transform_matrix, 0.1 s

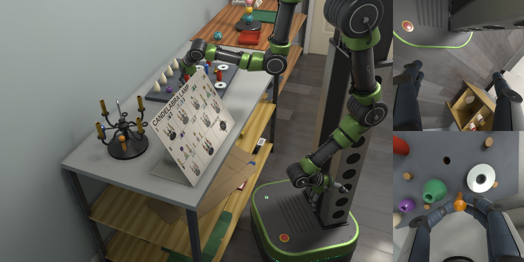R 482 -406 858, 0 0 -100, -71 71 0, 16, tips 0 -16 144, 12 16 147, -12 17 147. L 20 222 611, -39 0 -92, -92 0 39, 126, tips 0 75 145, 12 -74 147, -12 -74 147. Base. Camera 655 1126 1810, -9 -78 -62, -98 18 -7
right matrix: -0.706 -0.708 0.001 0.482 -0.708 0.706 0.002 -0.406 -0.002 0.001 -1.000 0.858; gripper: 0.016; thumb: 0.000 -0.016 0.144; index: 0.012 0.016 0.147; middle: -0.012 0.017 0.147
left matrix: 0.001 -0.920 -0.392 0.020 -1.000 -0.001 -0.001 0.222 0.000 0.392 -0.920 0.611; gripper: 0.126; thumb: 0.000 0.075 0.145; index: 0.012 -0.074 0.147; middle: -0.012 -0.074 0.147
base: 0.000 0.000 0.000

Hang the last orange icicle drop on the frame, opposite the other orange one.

right matrix: -0.706 -0.708 0.002 0.483 -0.708 0.706 0.001 -0.406 -0.002 0.000 -1.000 0.874; gripper: 0.001; thumb: 0.000 -0.008 0.141; index: 0.012 0.008 0.144; middle: -0.012 0.009 0.144
left matrix: 0.001 -0.920 -0.391 0.020 -1.000 -0.001 0.000 0.222 0.000 0.391 -0.920 0.611
